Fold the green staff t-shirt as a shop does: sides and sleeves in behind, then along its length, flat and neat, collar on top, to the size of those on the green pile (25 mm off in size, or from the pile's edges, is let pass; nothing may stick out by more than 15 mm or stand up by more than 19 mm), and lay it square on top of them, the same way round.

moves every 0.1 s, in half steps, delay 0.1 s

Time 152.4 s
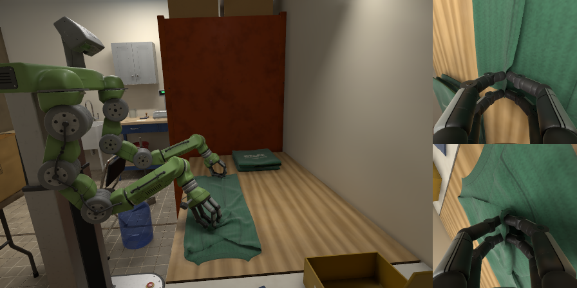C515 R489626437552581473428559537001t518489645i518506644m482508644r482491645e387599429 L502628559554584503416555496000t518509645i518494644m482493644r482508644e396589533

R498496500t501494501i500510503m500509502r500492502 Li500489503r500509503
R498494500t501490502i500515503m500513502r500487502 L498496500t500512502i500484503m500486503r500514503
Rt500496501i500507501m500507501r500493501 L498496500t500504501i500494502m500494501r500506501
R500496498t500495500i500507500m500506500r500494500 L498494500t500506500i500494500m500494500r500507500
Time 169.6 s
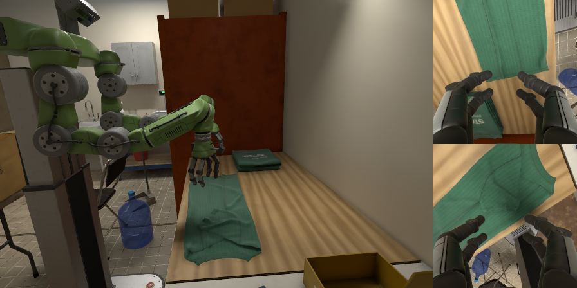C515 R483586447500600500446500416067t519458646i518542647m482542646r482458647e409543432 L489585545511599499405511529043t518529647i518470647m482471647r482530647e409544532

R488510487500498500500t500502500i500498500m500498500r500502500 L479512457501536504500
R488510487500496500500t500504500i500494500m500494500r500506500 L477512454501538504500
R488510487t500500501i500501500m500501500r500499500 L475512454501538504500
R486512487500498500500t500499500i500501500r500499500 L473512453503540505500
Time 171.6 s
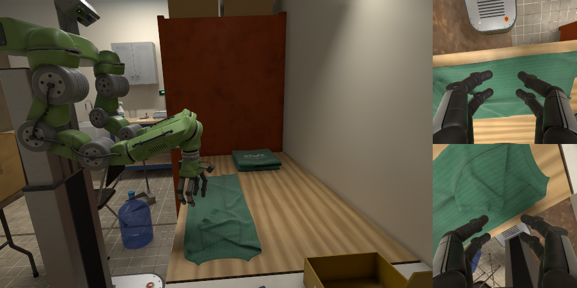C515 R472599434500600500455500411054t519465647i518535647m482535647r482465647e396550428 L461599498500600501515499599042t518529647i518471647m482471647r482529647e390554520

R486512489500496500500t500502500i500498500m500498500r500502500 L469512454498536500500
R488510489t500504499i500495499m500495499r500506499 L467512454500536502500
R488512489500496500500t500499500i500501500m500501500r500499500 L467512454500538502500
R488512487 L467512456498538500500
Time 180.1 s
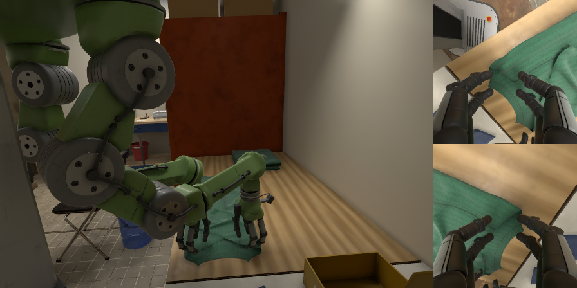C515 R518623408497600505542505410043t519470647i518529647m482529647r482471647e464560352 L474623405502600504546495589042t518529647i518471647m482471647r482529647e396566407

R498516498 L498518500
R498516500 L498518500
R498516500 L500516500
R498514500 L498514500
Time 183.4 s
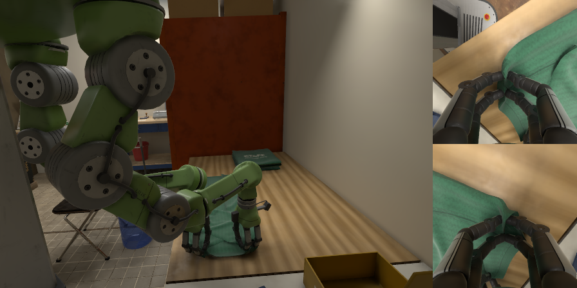C515 R517630411499600504542504409000t519491644i518507644m482504643r482494643e465562353 L476630408502600503546496589001t519509644i518491644m482492644r482507644e398568408

Rr500527484 Li500528484
R498504502i500471482
Ri500470482 Lm500529483
Rt499520489r500527483
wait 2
R498502502 L497502503
R498500502 L497500503
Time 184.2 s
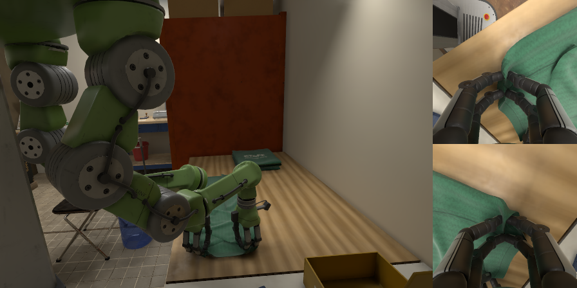C515 R517630411499600504541504409000t519492644i518508644m482504643r482495644e465562353 L476630408502600503546496589001t519509644i518491644m482492644r482507644e398568408

R497494503 L497496505
R497488503 L497490505500498498500
R499482506502502500500 L497484505501498496500
R499480506 L497480505501498496500i500528484
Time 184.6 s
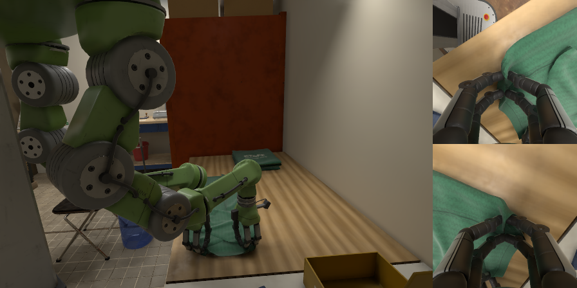C515 R517628412499600504541504409000t519491645i518508645m482504643r482495644e465562353 L476628409503600504545495589001t519509644i518492644m482492644r482507644e397567408

R497478505 L497478505501496496500
R497478505500502502500 L499476506501496496500
R499478506 L497478505503498497500t499480489
R499478506502502500500 L497478505503498497500
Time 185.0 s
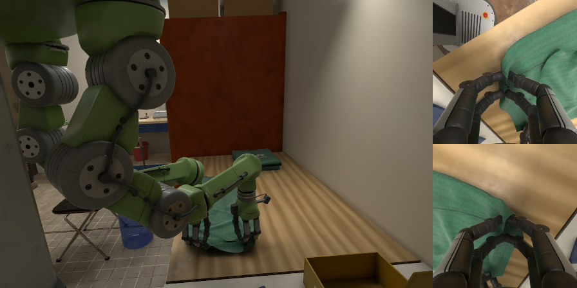C515 R517624414498600504540505408000t519491645i518508645m482504643r482495644e466561354 L476624411505600505543494590001t519509645i518492644m482492644r482507644e396567408

R497478505502502500500 L499478506501496496500
R497476505502502500500 L496478507t500480489
R499476506502502500500 L496478507503498497500
R499480506 L499478506503498497500
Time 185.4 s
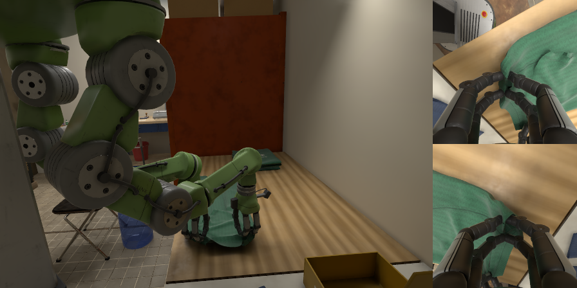C515 R516619415498600506538506408000t519491645i518508645m482504643r482495644e466560355 L476619412508600506541492591001t519509645i518492644m482492644r482507644e395566408

R499482506500502500500 L497482503
R499484504500502500500 L497486503500498498500
R498488502 L497490503500498498500
R498492502 L498492502
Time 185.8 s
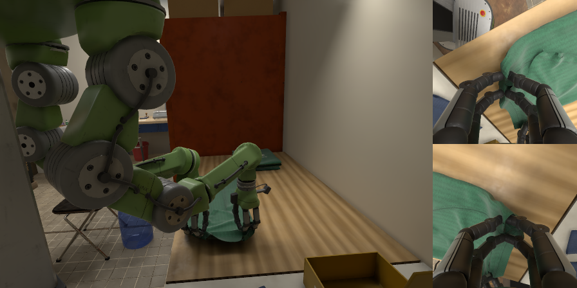C515 R517616416498600506537506407000t519491645i518508645m482504643r482495644e466559355 L476616413509599506539490591001t519509645i518492644m482492644r482507644e394566408

hold
hold
hold
R498496500502502500500 L498498500
R498494500 L498496500500498498500
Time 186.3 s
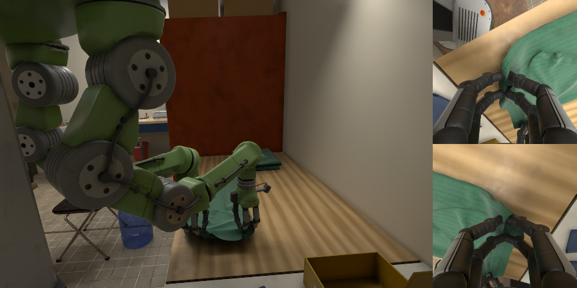C515 R517616416497600506537507407000t519491645i518508645m482504643r482495644e467559355 L476616413509599506539490591001t519509645i518492644m482492644r482507644e394565408

R498490502 L498490502500496498500
R497486503500502500500 L497486503500496498500
R497482505502504500500 L497482505500496498500
R499478506502504500500 L497478505500494498500
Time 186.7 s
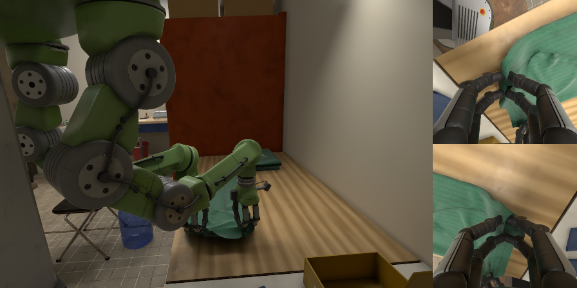C515 R516613417497600507535508407000t519491645i518508645m482504643r482495644e467558356 L476613414511599507537490593001t519509645i518492644m482492644r482508644e394565408

R498474508502506500500 L496474507502492498500
R497470512502506500500 L498470510502492498500
R497468512502506500500 L498470510501492496500
R497468512502506500500 L498470510501492496500
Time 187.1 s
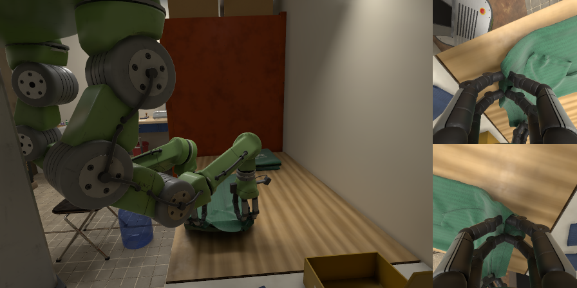C515 R516608419497600509531509405000t519491645i518508645m482504643r482495644e468556357 L476608416512599508531488594001t519509645i518492644m482492644r482508644e393563408

R497470514502506500500 L496470511500490498500
R497470514504506501500 L497470514500490498500
R497470514504506501500 L497472514503490497500
R497470516502506502500 L497472512503492497500
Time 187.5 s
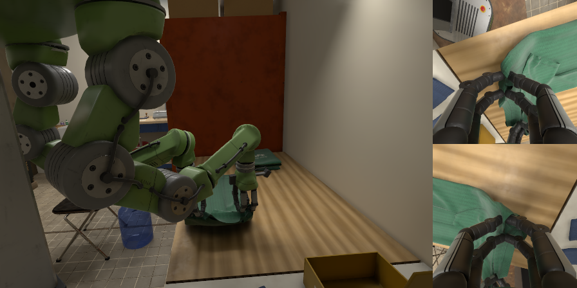C515 R516601423497599511527512404000t519491645i518507645m482504643r482495644e469555358 L476601419514598510523486596001t519509645i518492644m482492644r482508644e393562409

R497472516502506502500 L497472514500492498500
R497470516504506501500 L497470516500490498500
R497470516504506499500 L497472516500490498500
R496472518502506500500 L497472516500490498500
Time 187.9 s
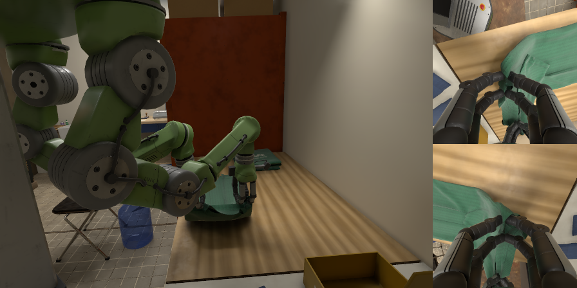C515 R516596426497599513523513404000t519491645i518507645m482504643r482495644e470553360 L476596422515598511517486597001t518509645i518492644m482492644r482508644e394559409

R496474518502508500500 L497472516500490498500
R498474520504508501500 L496474518500490498500
R498474520504506501500 L498474520500492498500
R496474518502506500500 L498476518500492498500
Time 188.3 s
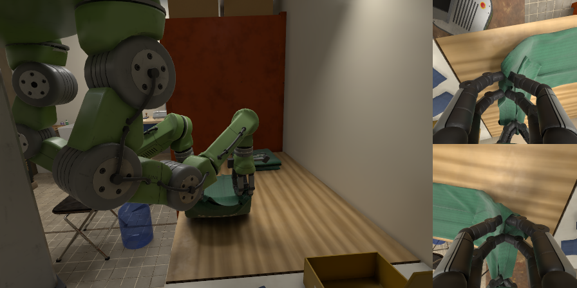C515 R516590430497599515518515403000t518491645i518507644m482504643r482495644e472551363 L475590426516598512511486598001t518509645i518492644m482492644r482508644e395557410

R497476516502506500500 L497478516500492498500
R497480516502504500500 L497480516500492498500
R497484514502504500500 L497484512500494500500
R498486510 L498488508500496500500
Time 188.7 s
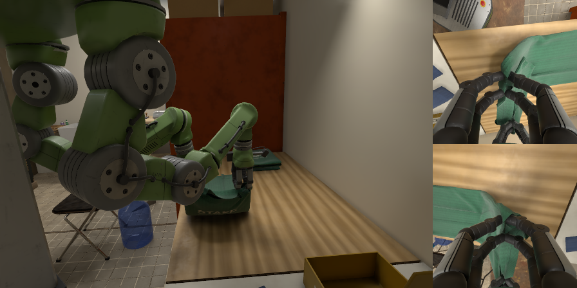C515 R516586434497599516514517402000t518491645i518507644m482504643r482495644e473550366 L475586430516598513505486599001t518509645i518492644m482492644r482508644e395555410

R499490506502502498500 L497490505500496500500
L497494503
R498498500
hold
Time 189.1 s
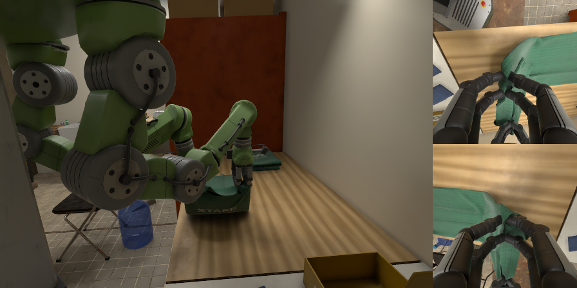C515 R516585435498598517513517402000t518491645i518507644m482504643r482495644e473550366 L475585431516598513504486599001t518509645i518492644m482492644r482507644e396555410

R498498500
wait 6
B501501500
B507505500
B516512500
B526521500
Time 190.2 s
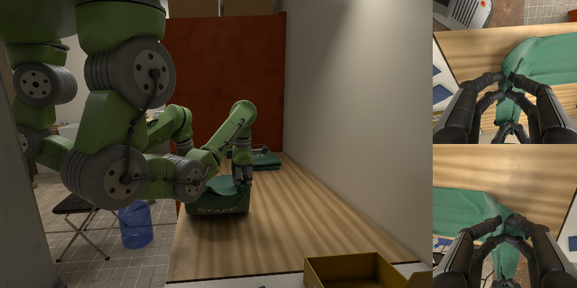C515 R516585437498598518513518403000t518491645i518507644m482504643r482495644e473550370 L475585433516598514504486599001t518509645i518492644m482492644r482507644e396555414

B535528500
B543534500
L498502510498500500500 B548537501
B551540501
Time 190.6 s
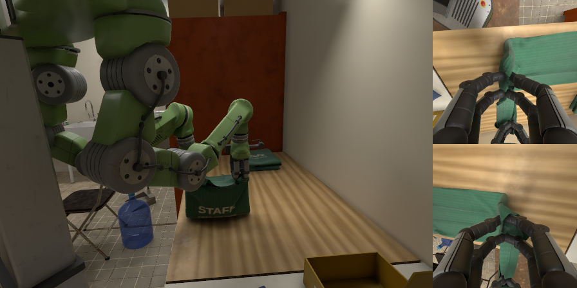C515 R515585457498598517513517402000t518491645i518507644m482504643r482495644e473550391 L475585452516598513503486599001t518509645i518492644m482492644r482507644e395555435

B552541500
B550540500
R497498495500500500500 B547537500
L497498495 B542533501
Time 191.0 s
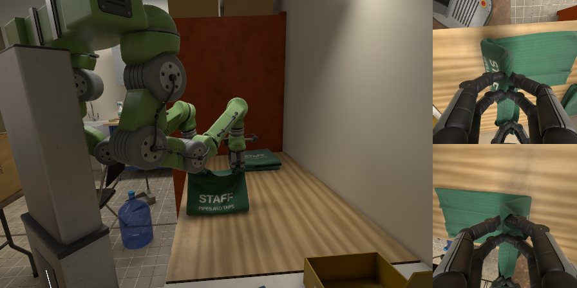C515 R515585484498599517513517402000t518491645i518507644m482504643r482495644e472549418 L474585480516598513503487599001t518509645i518492644m482492644r482508644e395555462

B535528500
B526521500
R500496492 B517513500
hold
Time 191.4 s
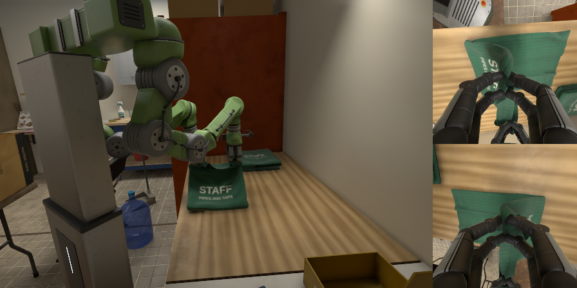C515 R514585502498599516514517402000t518491645i518507644m482504643r482495644e472549433 L473585498516598512503487599001t518509645i518492644m482492644r482508644e394555477

hold
hold
hold
hold
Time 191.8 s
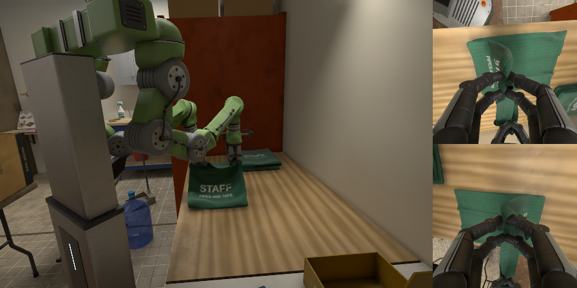C515 R514585501498598517514517402000t518491645i518507644m482504643r482495644e472549433 L474585497516598513503486599001t518509645i518492644m482492644r482508644e394555477

hold
hold
hold
hold
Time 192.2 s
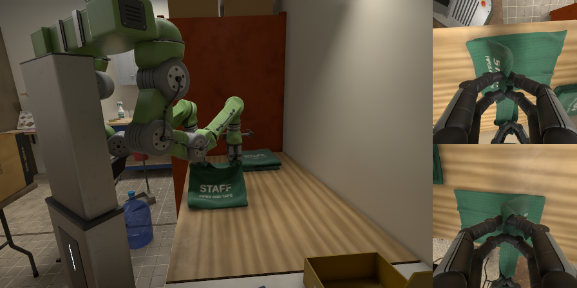C515 R514585503498599517514517402000t518491645i518507644m482504643r482495644e472549433 L474585498516598513503487599001t518509645i518492644m482492644r482508644e394555478

hold
hold
hold
hold
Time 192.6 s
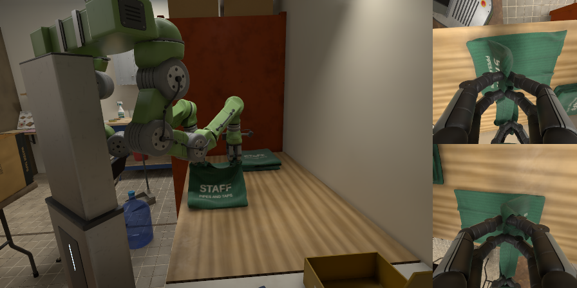C515 R514585502498599517514517402000t518491645i518507644m482504643r482495644e472549433 L474585498516598513503486599001t518509645i518492644m482492644r482508644e394555478

R498500502 L498500502
R498498502 L498500502
R497498505500502500500 L497500505500498500500
R496500507 L496500509
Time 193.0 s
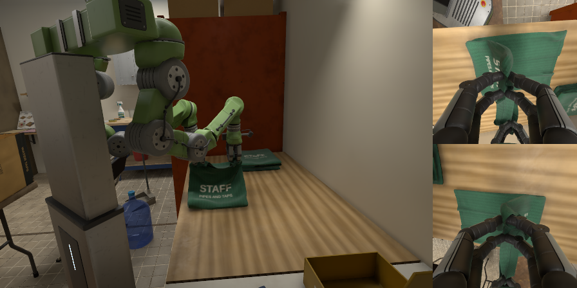C515 R514585503498599517513517402000t518491645i518507644m482504643r482495644e472549434 L474585498516598513503486599001t518509645i518492644m482492644r482508644e394555478

R496502511498502500500 L497500514498496502500
R495502515498504500500 L497502516498496502500
R496504520498506500500 L496502520498494502500
R495506522 L495504523498494500500
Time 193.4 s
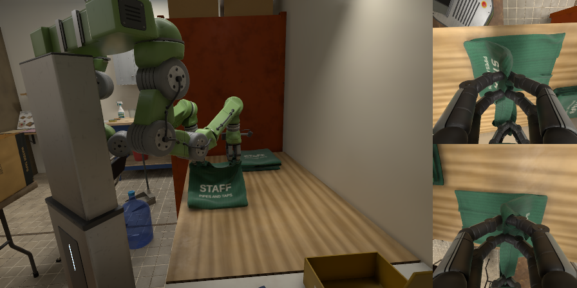C515 R513586506498599516511516402000t518491645i518507645m482504643r482495644e473549437 L473586501514598512501488599001t518509645i518492644m482492644r482508644e395554479

R495506523498506500500 L494506527496494499500
R493508523498506500500 L494508527496492501500
R493508525498506500500 L494508527497492503500
R495510525498506500500t500520489 L494510527498492502500
